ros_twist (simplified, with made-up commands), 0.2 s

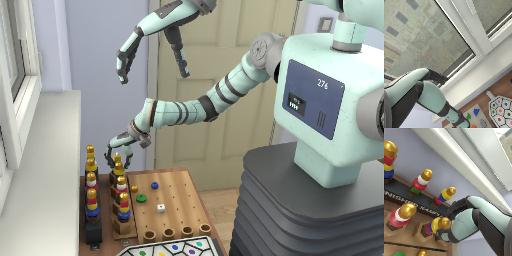R 467 -294 124, -1 -1 -100, 85 -52 0, 26, tips 12 20 104, 20 59 105, 5 59 105. L 481 83 530, 0 0 -100, -100 0 0, 81, tips 13 10 103, 18 -89 104, 3 -90 105. Base. Camera 637 590 705, -36 -82 -45, -93 37 8

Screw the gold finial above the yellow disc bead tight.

right_twist: {linear: {x: 0.000, y: -0.002, z: 0.000}, angular: {x: 0.01, y: 0.00, z: 2.04}}
right_gripper: {position: 0.027}
right_thumb: {thumb_x: 0.000, thumb_y: 0.000, thumb_z: 0.000}
right_index: {index_x: 0.000, index_y: 0.000, index_z: 0.000}
right_middle: {middle_x: 0.000, middle_y: 0.000, middle_z: 0.000}
left_twist: {linear: {x: 0.000, y: -0.002, z: 0.000}, angular: {x: 0.00, y: 0.00, z: 0.00}}
left_gripper: {position: 0.081}
left_thumb: {thumb_x: 0.000, thumb_y: 0.000, thumb_z: 0.000}
left_index: {index_x: 0.000, index_y: 0.000, index_z: 0.000}
left_middle: {middle_x: 0.000, middle_y: 0.000, middle_z: 0.000}
cmd_vel: {linear: {x: 0.000, y: 0.000}, angular: {z: 0.00}}
